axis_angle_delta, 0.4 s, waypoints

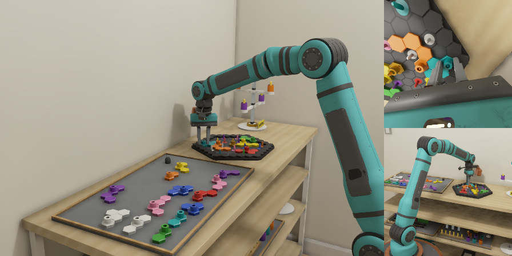R 677 -474 30, 0 0 -100, 96 29 0, 26. Camera 433 1058 511, 18 -95 -26, -98 -19 0

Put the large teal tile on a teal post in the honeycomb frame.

position: 0.0 0.2 1.7; rotation: 0.84 -0.33 -0.44 0.1; gripper: 2.6
